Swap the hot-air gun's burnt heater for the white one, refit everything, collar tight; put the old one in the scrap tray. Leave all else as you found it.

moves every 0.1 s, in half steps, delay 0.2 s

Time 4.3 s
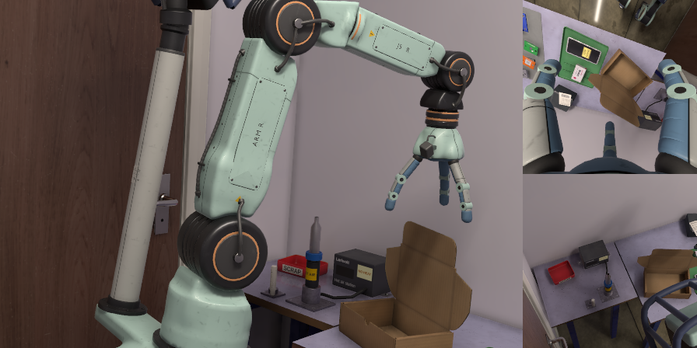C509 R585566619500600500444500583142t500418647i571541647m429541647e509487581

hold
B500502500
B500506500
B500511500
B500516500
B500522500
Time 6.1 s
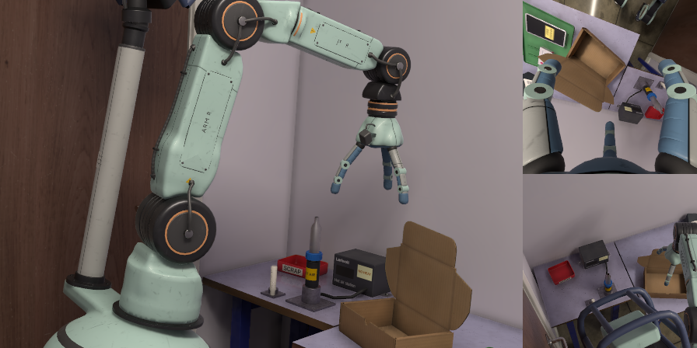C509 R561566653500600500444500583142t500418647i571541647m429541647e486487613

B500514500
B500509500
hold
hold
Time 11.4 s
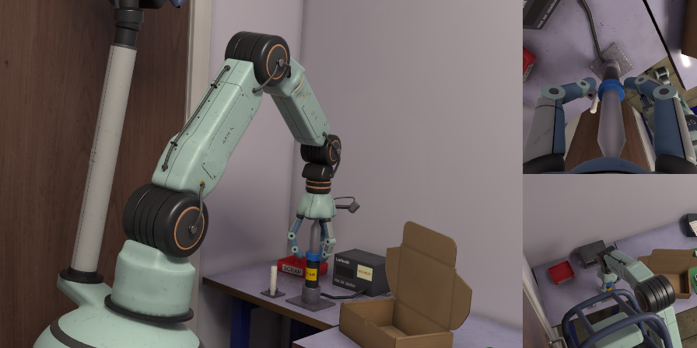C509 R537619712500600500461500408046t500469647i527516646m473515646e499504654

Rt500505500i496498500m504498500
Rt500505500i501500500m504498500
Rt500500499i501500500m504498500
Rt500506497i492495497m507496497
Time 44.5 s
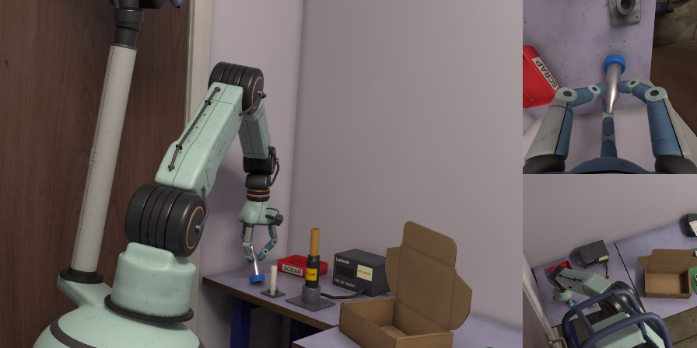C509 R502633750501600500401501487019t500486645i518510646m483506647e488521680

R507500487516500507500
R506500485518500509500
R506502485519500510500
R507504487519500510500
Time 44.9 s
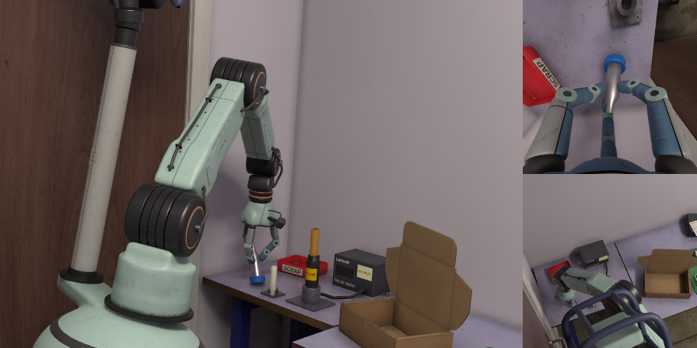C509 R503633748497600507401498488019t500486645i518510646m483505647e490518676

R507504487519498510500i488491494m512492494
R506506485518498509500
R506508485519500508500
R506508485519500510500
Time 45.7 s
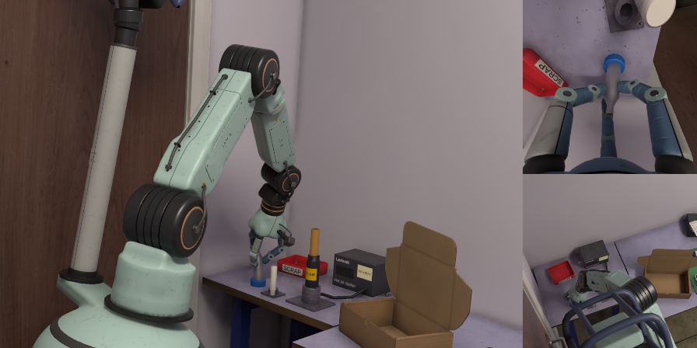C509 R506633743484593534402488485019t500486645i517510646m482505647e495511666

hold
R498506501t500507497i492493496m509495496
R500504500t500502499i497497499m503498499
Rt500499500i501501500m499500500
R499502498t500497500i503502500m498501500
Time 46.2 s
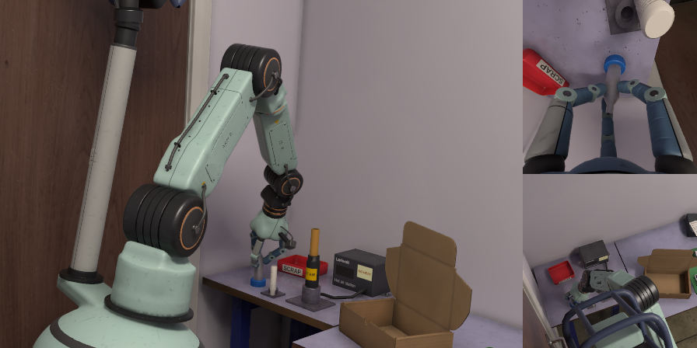C509 R506633743483591537402488485020t500486645i517510646m482505647e496511665

R499502498t500495500i504502500m496503500
R500496500t500488501i509505500m492508500
R500476500501500502500i506503500m494508500
R502448499t500493501i503501500m497506500
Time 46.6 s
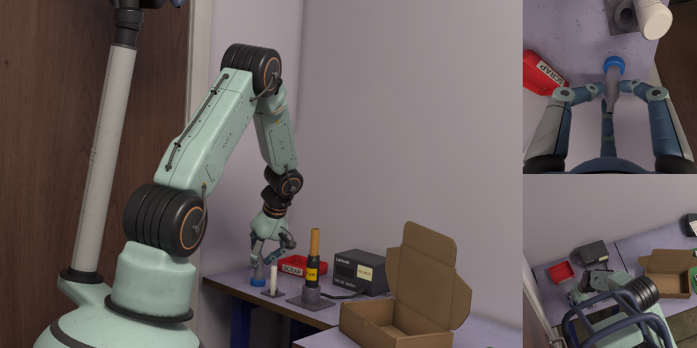C509 R506633742483592536402487485026t500482645i520512646m480506647e496511665

R505418496496506501500
R508400491490512500500
R520404481484520500500
R533416468478526502500t500499500
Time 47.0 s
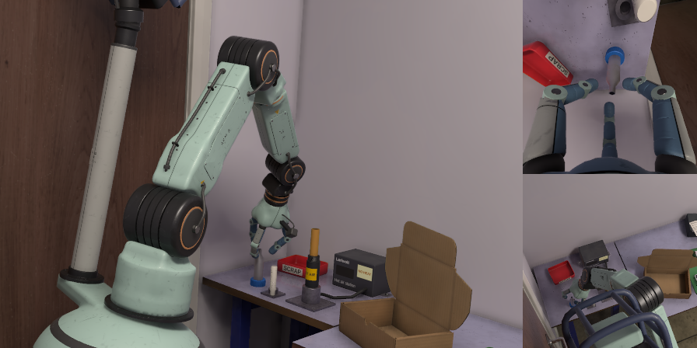C509 R507622742483592536402486487042t500472646i526515647m474514647e494506660

R543432460478530502500
R547446457477532500500
R550456454477532498500
R552466453479532496500t500504500i496498500m504498499
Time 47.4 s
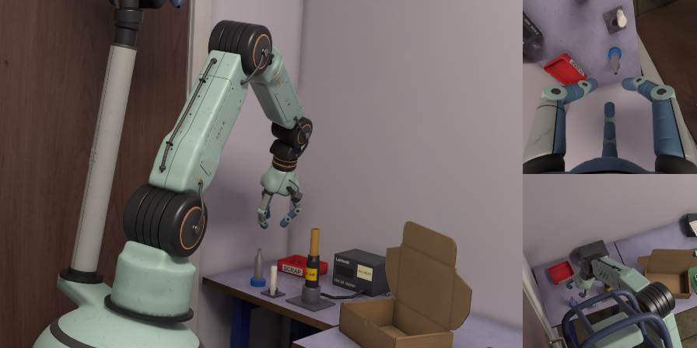C509 R513604736488596526401485507042t500471646i525514647m474514647e490499651

R554474449479532496500t500503499i496498499m506497498
R557480446479530496500t500503500i497498500m503499500
R563498441481530495500t500502500i497498499m503498499
R560518444483530495500t500501501i500500501m500500501
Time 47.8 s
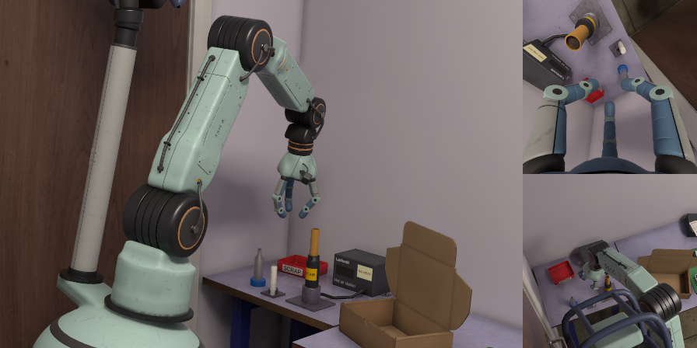C509 R525596725494599513406490533037t500474646i523513646m477513646e491497647

R541544459486522496500t500502500i496498499m504498499
R520562481492512496500t500504500i497498500m503499500
R508560494496506498500t500505500i496498500m504498500
R502544499499502498500
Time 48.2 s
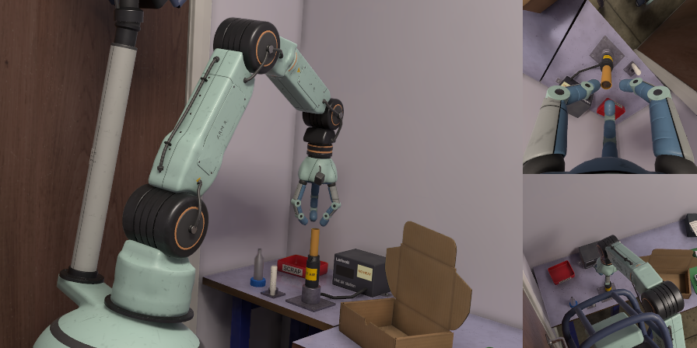C509 R537599713499600502415498552032t500475646i521512646m480512646e494498647

R500524500t500504500i497498500m503498500
Rt500505500i496498500m504498500
Rm504498500
Rt500505500i496498500m499501500
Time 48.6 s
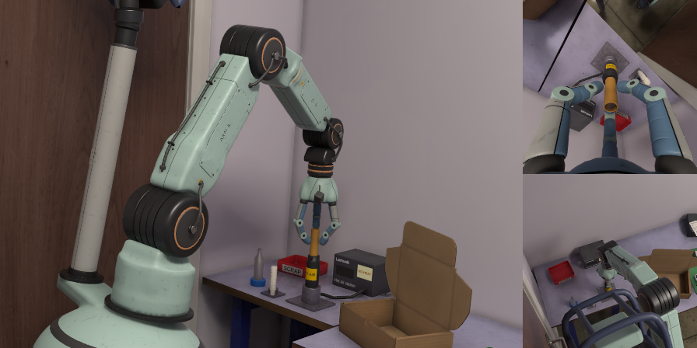C509 R538609712500600500416500554023t500481646i517510646m483510646e497501650

Rt500505500i496498500m498501500
Rt500501499i499499499m502498499
R500496500t500503498i495496497m507495498
R500478500t500502498i496497497m506497498
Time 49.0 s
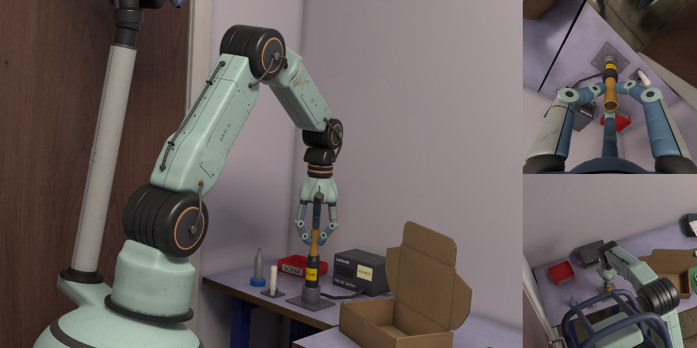C509 R538609712500600500416500554017t500486647i514508647m484510647e497501650

R500456500m504499499
R500436500
R500424500
R500418500500502500500
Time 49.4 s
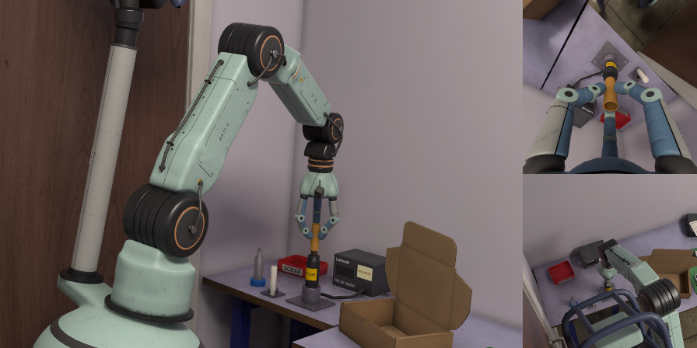C509 R538604712500600500416500554016t500485646i514508646m485508647e495500648

R498422504500504500500
R495442525500508500500
R489468547498514501500
R487508567498522501500i497497498m504498498
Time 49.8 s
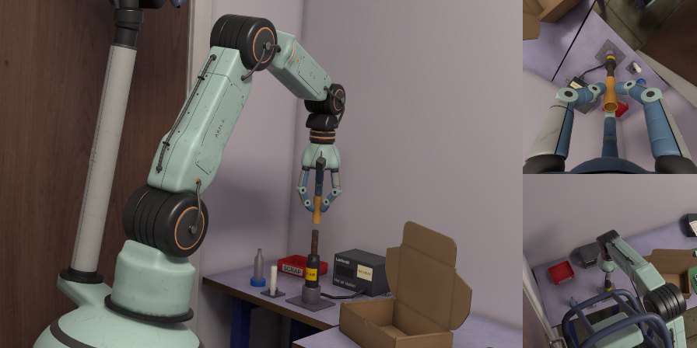C509 R538587712500600500417500556016t500485646i514508646m485509647e492496644

R486544578500528500500
R486568575500532500500t500503499i496497498m504497498
R488582564500534500500t500504498m505497498
R489590550502534499500
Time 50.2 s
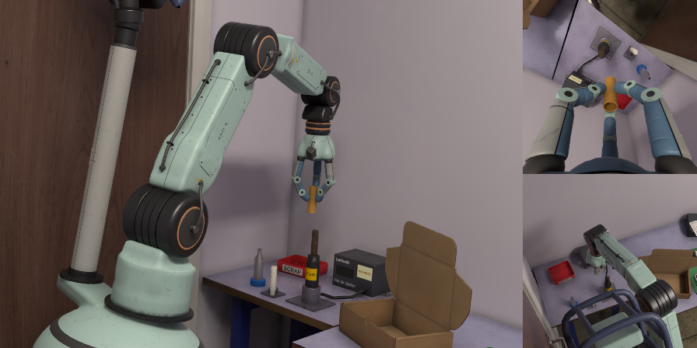C509 R535588725500600499426500568016t500485646i514507646m486509646e494501653

R491594543503534500500
R494596533503534500500i495497498
R495598525502532499500
R495600517502528499500
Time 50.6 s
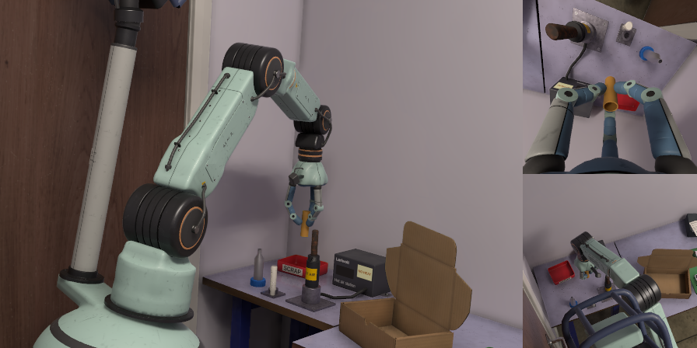C509 R532607737500600499446501584015t500486646i514507646m486508646e497512665

R497596513500524500500
R499578506500518500500
R501554502503510500500t500503499i496497498m503498498
R500526500503504500500m504498498
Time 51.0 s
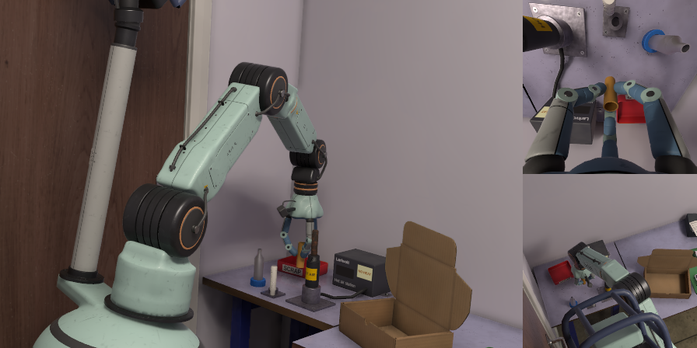C509 R531628742500600499466501594015t500486646i514507646m486508646e501522674

Ri497497498m503498498
Rm503498499
hold
R500500500
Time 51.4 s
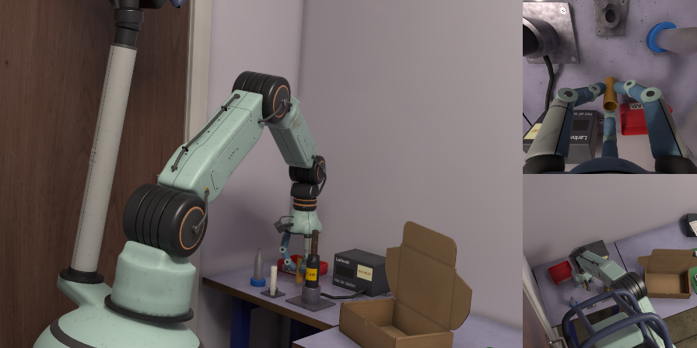C509 R531636742500600500471500596016t500485646i514507646m486508646e502525676

R500508500
R500516500
R500520500
R500518500
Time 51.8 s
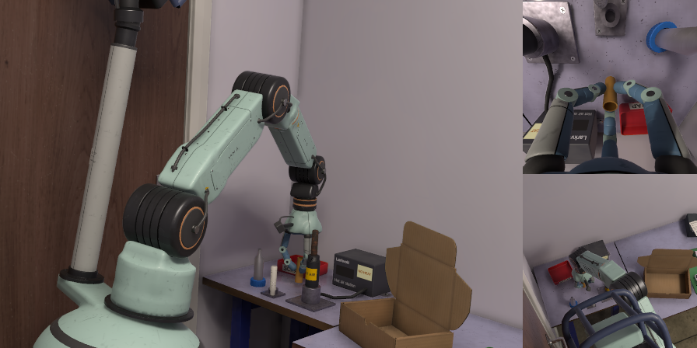C509 R531636742500600500471500596016t500485646i514507646m485508647e502525676

hold
hold
R500502500
hold
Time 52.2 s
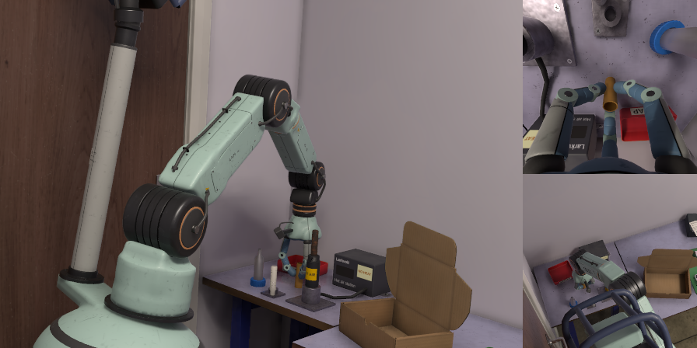C509 R531640742500600500470500596016t500485646i514507646m486508646e502527677

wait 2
Rt500501499i498499499m501499499
Rt500501500i499500500m501500500
R500500500t500498500i502501500m498501500
Rt500496500i504502500m496502500
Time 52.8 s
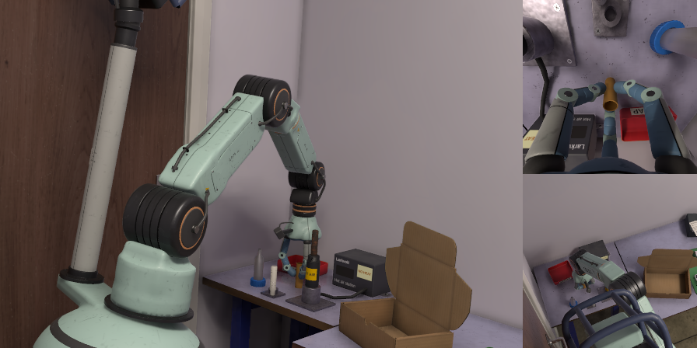C509 R531640742500600500470500596016t500485646i515507646m486508646e502527677

Rt500491500i507504500m492504500
Rt500492500m494503500
Ri503503500
hold
hold
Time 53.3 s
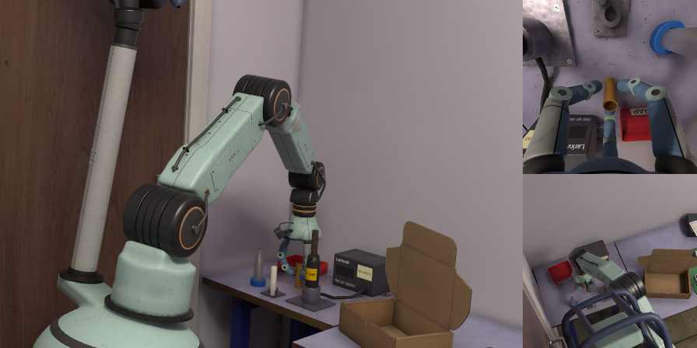C509 R531640742500600500470500596031t500477646i521510646m479512646e502527677

hold
R500488500
R500466500
R502438499500502500500
R500412497500506500500
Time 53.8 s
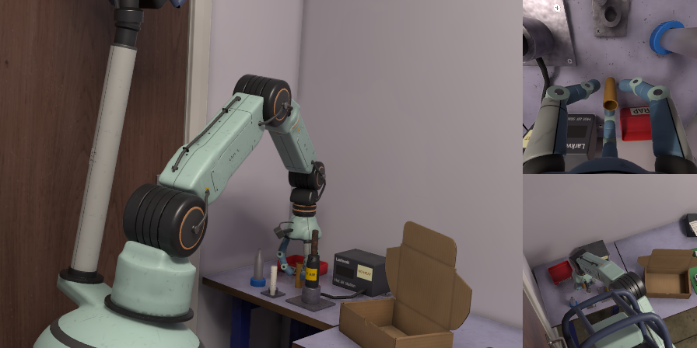C509 R531639742500600500470500596034t500475646i521512646m478512646e502526677

R501400489500516500500
R503400475500526500500
R507410461498532501500
R510422448498534501500
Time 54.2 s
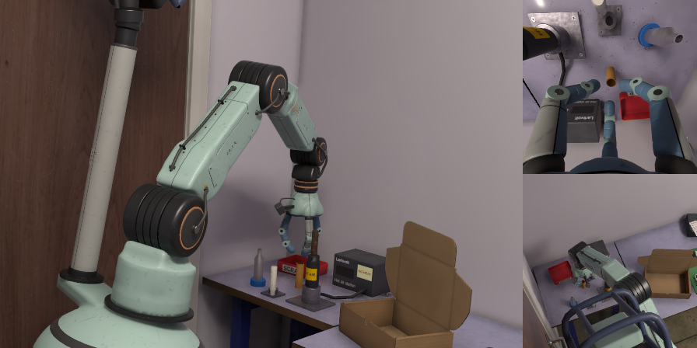C509 R532622741500600500476500597034t500475646i521512646m478512646e499518671

R512436439498536501500
R514444432500536500500
R515460426499534498500t500502499i497499499m503498499
R514480419497532500500t500510496i488493494m513493494
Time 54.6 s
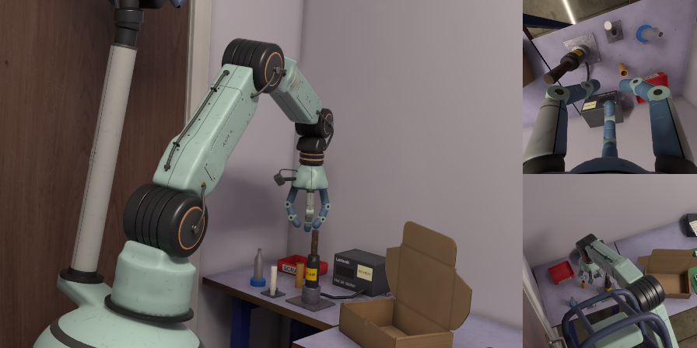C509 R534604730500600500501500600034t500475646i521512646m478512646e497507659

R513508433498526501500t500504499i495498498m505497498
R508540460498518501500t500510496i487493494m513493494
R505554483500510500500t500499503i503502504m498501504
R501548494500504500500t500499503i503502504m497502504
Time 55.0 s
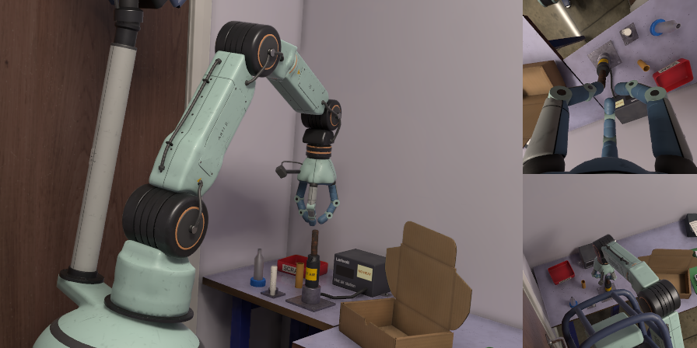C509 R537600714500600500525500597018t500482644i514508643m486508643e494499648

R500534497t500500501i501500502m500500501
R500514500t500505498i493496497m507496497
Rt500507497i492495496m508495496
R500500500t500502501i504502502m496502502
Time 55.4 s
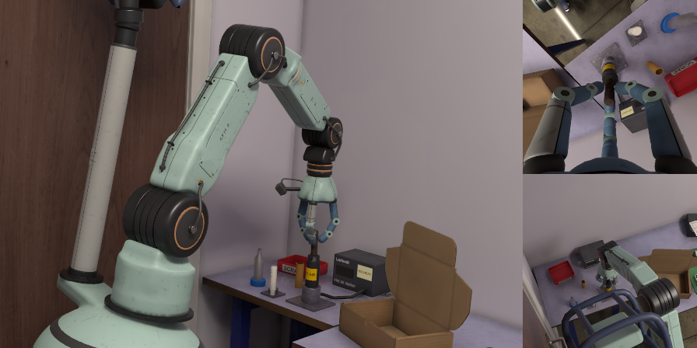C509 R537609712500600500529500596018t500482646i514509646m486508646e497501650

Rt500506498i492496496m508496496
Rt500517490i478487484m523487484
Rt500526482i467481471m534481470
R500490500m532482471
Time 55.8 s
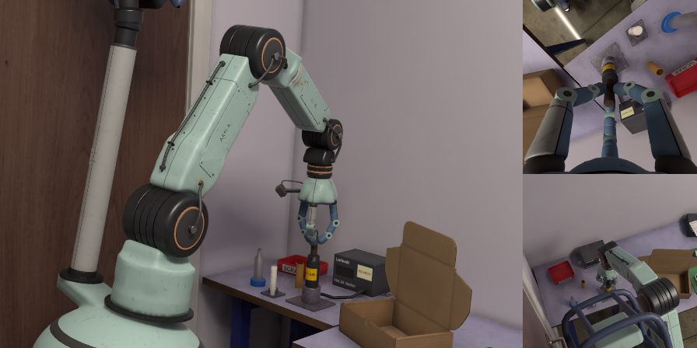C509 R537609712500600500529500596012t500486645i512507645m488507645e497501650

R500472500i470482473m531482472
R498458501
R498452501
R498462520501500502500t500519488i475485480m526485479
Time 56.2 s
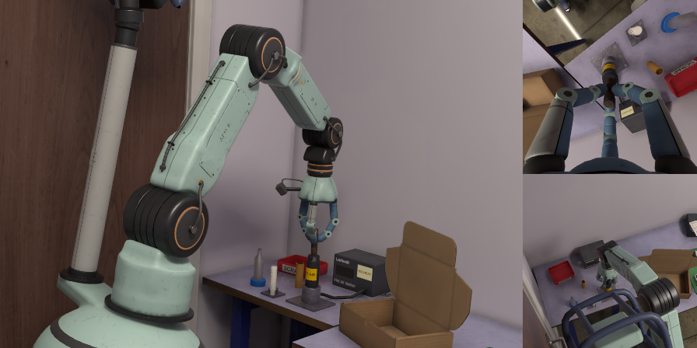C509 R537608712500600500529500596008t500487644i510506644m490506644e496501649

R498480551505500506500t500516490i479488484m522487483
R496502578508500509500
R494518595512500511500i478488484
R495530605516500513500t500518489i477487482m524486481
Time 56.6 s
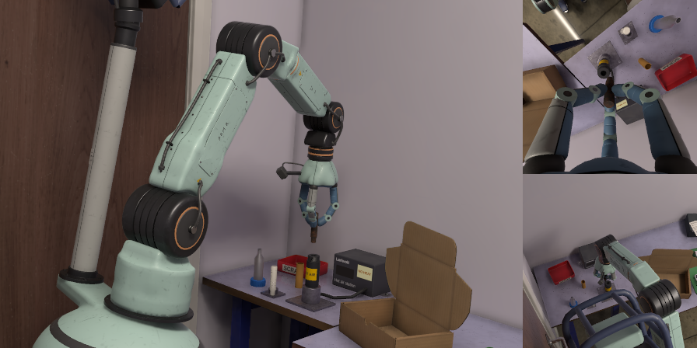C509 R537599717498600502529499596009t500487644i510506644m490506644e495500650

R495536605518500516500t500521487i474485479m527485478
R495540605518500516500t500524484i471484475m530483474
R495544602520500515500t500525483i469483473m531482472
R495548602521500516500
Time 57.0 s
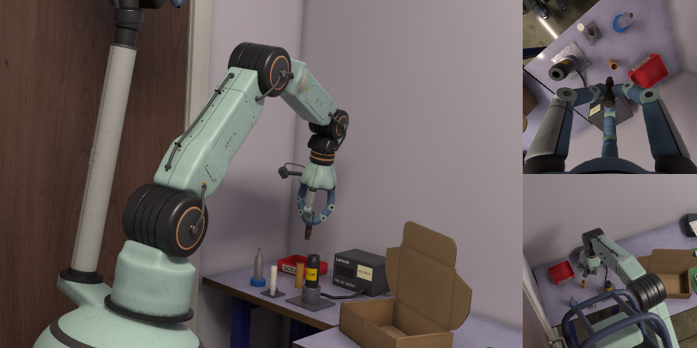C509 R535605739488599511530493595009t500487644i510506644m490506644e501511663

R497550598520502515500
R497556595517502515500
R496560593517500515500
R496560578514500511500
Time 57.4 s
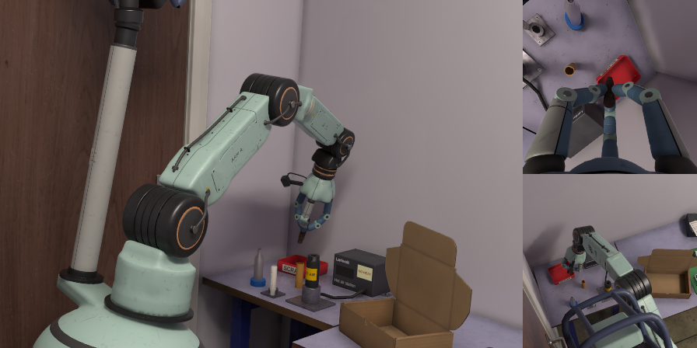C509 R534615762477594524531484594008t500487644i510506644m490506644e507528675

R498552551511500507500
R499534527
R500514510t500522486i472484476m529483475
R501504502503502500500t500517490i477488483m523487482
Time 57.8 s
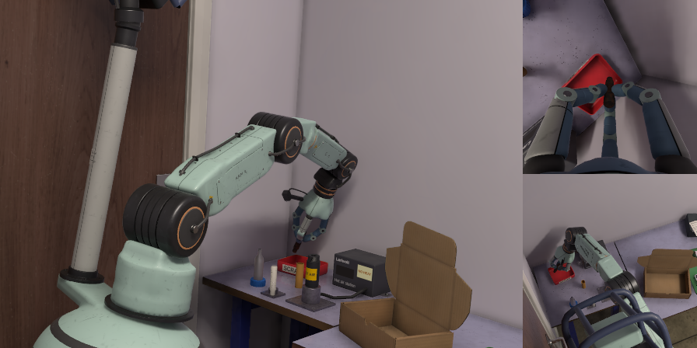C509 R532627778469589532533479592008t500487644i510506644m490506644e510549685

Rt500516491i478488485m522487484
hold
Rm523487483
R498508501t500511494i484492490m517491489
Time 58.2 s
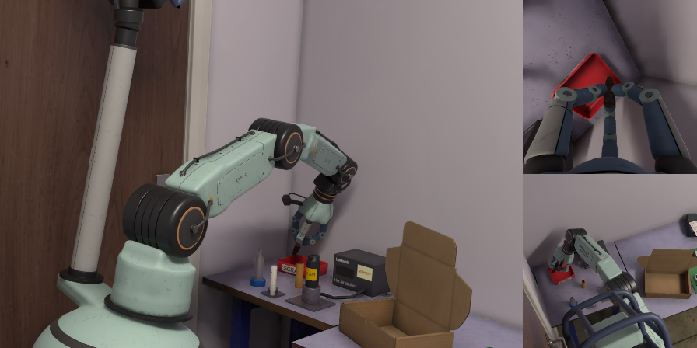C509 R532629779468589534534477591009t500487644i510506644m490506644e510550685

R498526501t500507496i489495493m512494493
R498536501t500504498i492497496m508496496
R501534502t500503499i494499498m505497497
R505528496t500502500i496500499m504498498
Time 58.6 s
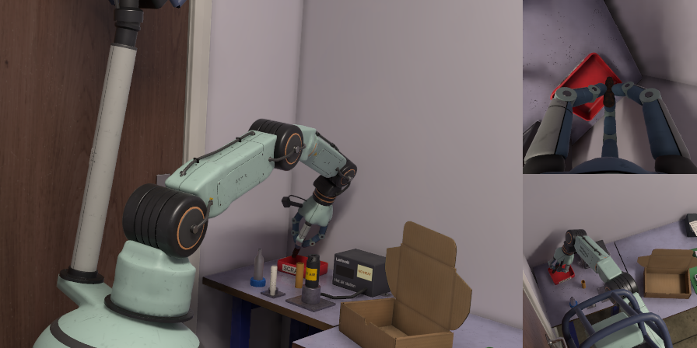C509 R532631779469589534534477591010t500486644i510506644m490506644e511552686

R511522488t500501500i498501499m503499499
R513518484m502499499
R513522484t500500499i500501500m502499499
R513524487m502499499
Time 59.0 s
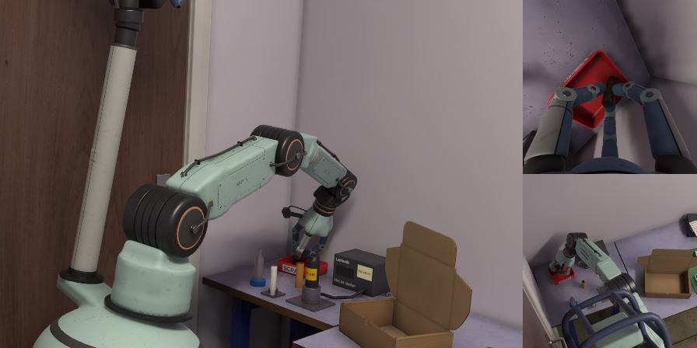C509 R533637778468589534534477591012t500485646i511507644m488507645e512554686

R510524490i501502502m502499499
R507518492t500501500i500500501m501499499
R503510497i498498500
Rm501499499
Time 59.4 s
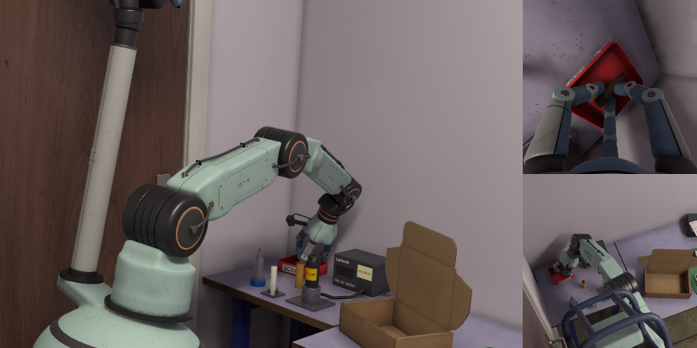C509 R536642775468589534534477591016t500482646i513509645m488507645e513555685

hold
hold
Ri499499499
Rt500500499i502500500m499501501
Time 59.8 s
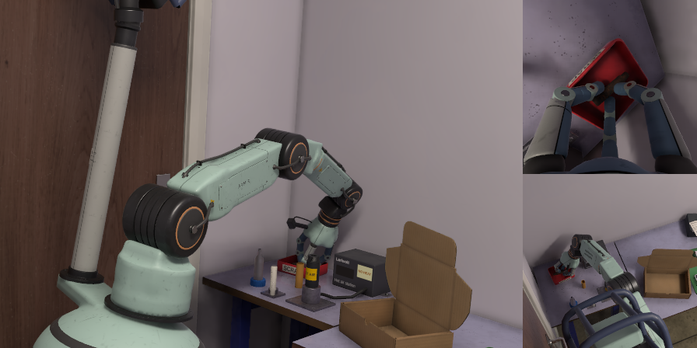C509 R536643775468589534534477591016t500482646i513508646m487507645e514556685

Rt500498500i505502501m496503501
Rt500497500i505502501m495503501
hold
hold
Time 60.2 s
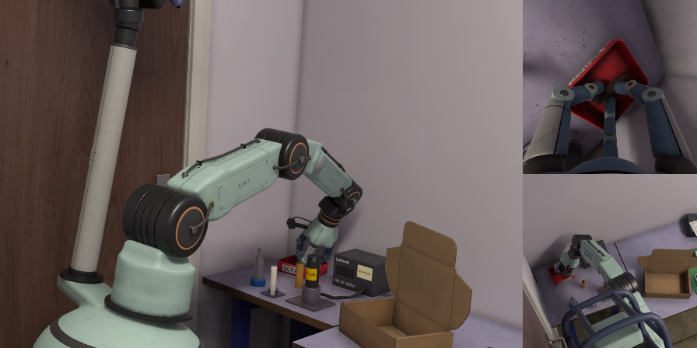C509 R536643775468589534534477591021t500481646i515509646m485509646e514556685

hold
hold
R500488500500498500500
R499466498499498498500
R493444482498492494500
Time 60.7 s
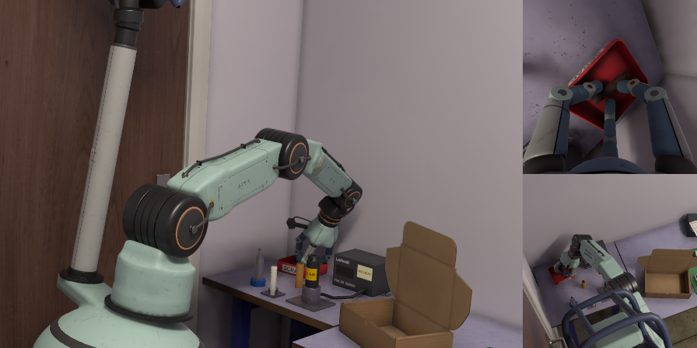C509 R536643775468589534534477591026t500479646i518510646m482511646e514556685

R482432455497484487500
R473434435495478481500
R468446426492474478500
R467458424490472478500t500498500i502501500m498501500
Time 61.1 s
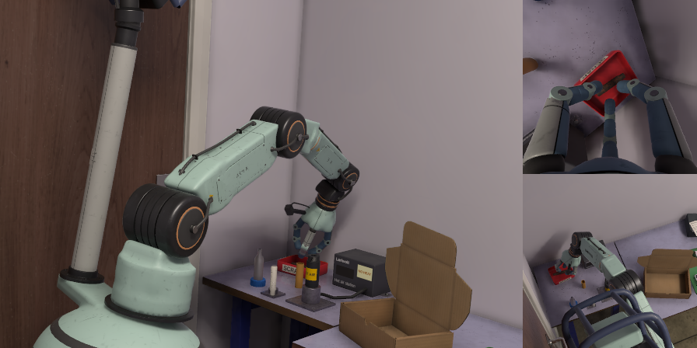C509 R534631769472591530524476594026t500479646i518510646m482511646e511544682

R467466424489472480500
R467472424489470480500
R468478423488470482500
R467482421486470483500
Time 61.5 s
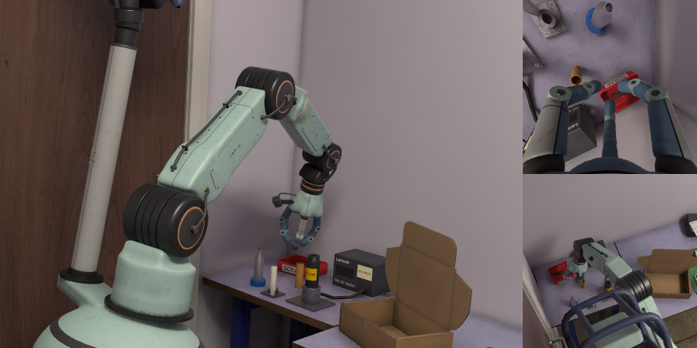C509 R527622752482596520501480598029t500477646i519511646m480511646e504522672

R466488420486470483500
R465498415486472483500
R463508409485472484500
R468520426487476487500
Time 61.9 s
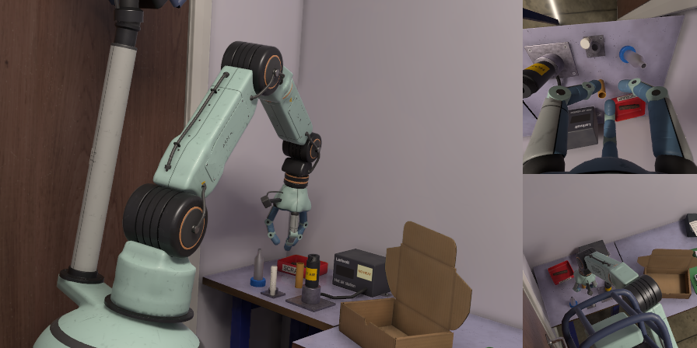C509 R520619734492599509477490597030t500477646i520511647m480512647e497509663

R481532454491484492500
R491530479493490495500
R497516493
R499504498498500501500
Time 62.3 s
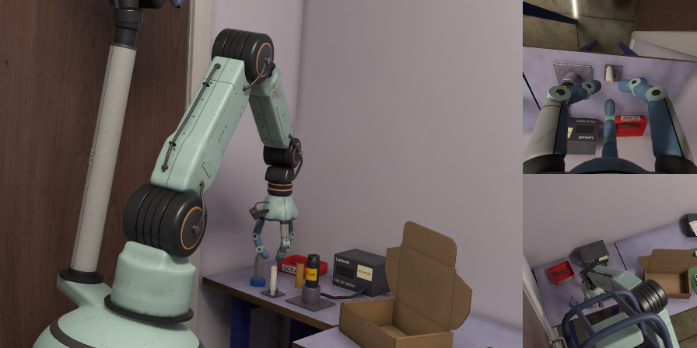C509 R515624720500600501462499592030t500477646i520511647m480512647e492504658

hold
hold
R501516502
R501532502
